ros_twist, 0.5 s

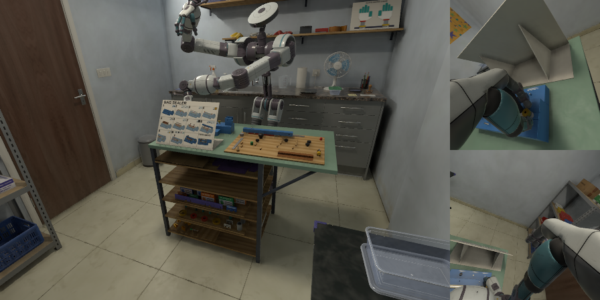R 649 -221 1495, 0 0 -100, 100 0 0, 119, tips 21 -14 152, 30 130 154, 6 130 155. L 692 -239 912, -5 12 -99, -64 -77 -6, 18, tips 22 -39 153, 34 -77 154, 9 -77 154. Base. Camera 1834 1043 1395, -70 -58 -41, -63 78 -4

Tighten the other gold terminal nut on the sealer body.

right_twist: {linear: {x: 0.000, y: 0.000, z: 0.000}, angular: {x: 0.00, y: 0.00, z: 0.00}}
right_gripper: {position: 0.119}
right_thumb: {thumb_x: 0.000, thumb_y: 0.000, thumb_z: 0.000}
right_index: {index_x: 0.000, index_y: 0.000, index_z: 0.000}
right_middle: {middle_x: 0.000, middle_y: 0.000, middle_z: 0.000}
left_twist: {linear: {x: 0.000, y: 0.000, z: 0.000}, angular: {x: 0.00, y: 0.00, z: 0.00}}
left_gripper: {position: 0.000}
left_thumb: {thumb_x: 0.004, thumb_y: -0.047, thumb_z: -0.014}
left_index: {index_x: -0.005, index_y: 0.026, index_z: -0.007}
left_middle: {middle_x: -0.002, middle_y: 0.024, middle_z: -0.009}
cmd_vel: {linear: {x: 0.000, y: 0.000}, angular: {z: 0.000}}
